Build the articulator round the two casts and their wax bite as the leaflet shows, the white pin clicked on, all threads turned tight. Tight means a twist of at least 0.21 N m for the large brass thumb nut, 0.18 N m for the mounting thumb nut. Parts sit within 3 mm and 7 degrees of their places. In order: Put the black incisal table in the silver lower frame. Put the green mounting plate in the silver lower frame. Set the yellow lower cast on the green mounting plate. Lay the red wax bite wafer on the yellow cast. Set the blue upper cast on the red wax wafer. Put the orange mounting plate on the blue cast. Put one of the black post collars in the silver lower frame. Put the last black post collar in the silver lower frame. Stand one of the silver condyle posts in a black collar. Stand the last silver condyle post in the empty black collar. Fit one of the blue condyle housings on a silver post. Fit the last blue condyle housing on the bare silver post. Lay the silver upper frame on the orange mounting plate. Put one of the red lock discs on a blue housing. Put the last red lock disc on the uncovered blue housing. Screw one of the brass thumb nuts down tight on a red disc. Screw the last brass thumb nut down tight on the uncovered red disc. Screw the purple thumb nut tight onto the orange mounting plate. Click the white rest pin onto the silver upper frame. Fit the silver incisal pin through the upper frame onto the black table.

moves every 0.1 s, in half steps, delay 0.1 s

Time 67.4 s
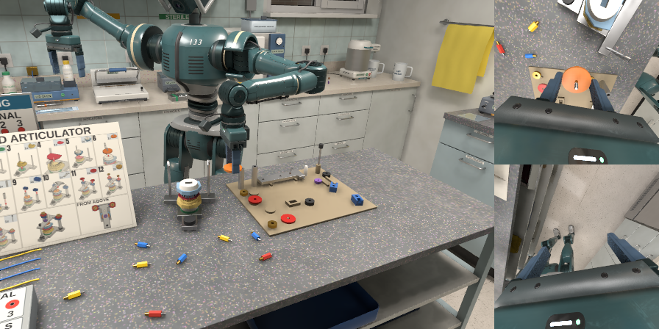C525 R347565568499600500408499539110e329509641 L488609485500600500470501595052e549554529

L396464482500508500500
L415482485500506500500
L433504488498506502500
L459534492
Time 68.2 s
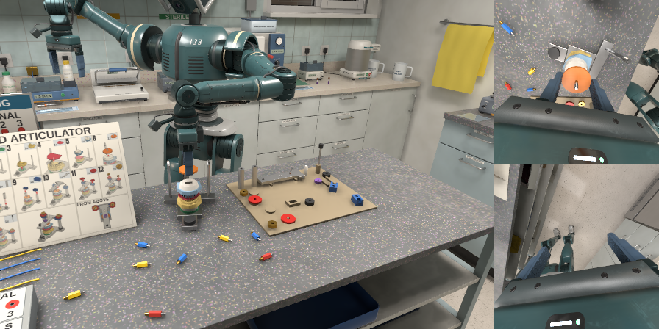C525 R347565568499600500408499539110e329509641 L460611480500600499476501597052e526557517

hold
hold
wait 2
L500502500
L500506500
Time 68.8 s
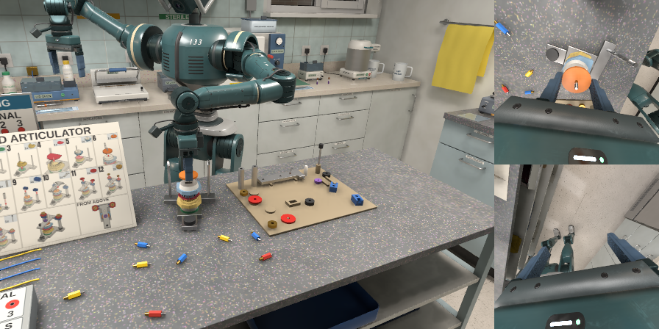C525 R347565568499600500408500539110e329509641 L460614480500600499477501597052e526559517

L500510498500500498500
L500510498
L500510498
L500510500
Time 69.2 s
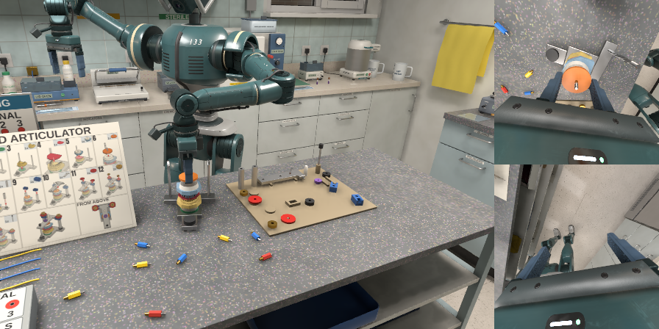C525 R347565568499600500408500539110e329509641 L460616479501600499477501597052e526559517

L500510500
L500510500e500498500
L500510500e500498500
L500510500e500500500
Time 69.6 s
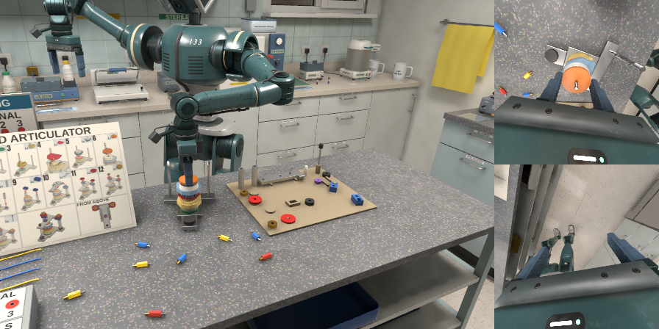C525 R347565568499600500408499539110e329509641 L460618479501600499477501597052e526560517

hold
L500504500
hold
hold
L500500500500500500512
